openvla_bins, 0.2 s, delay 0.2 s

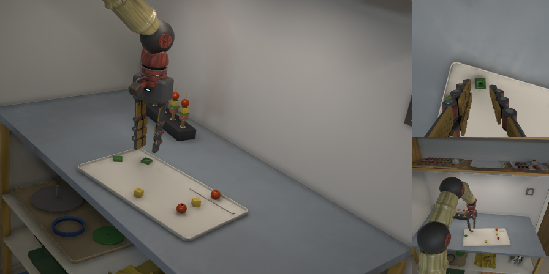R -148 13 1511, -12 91 40, 90 27 -34, 32. Base. Camera 691, 12 -91 -40

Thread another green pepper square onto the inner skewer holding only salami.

127 137 132 127 129 129 63 128 128 128
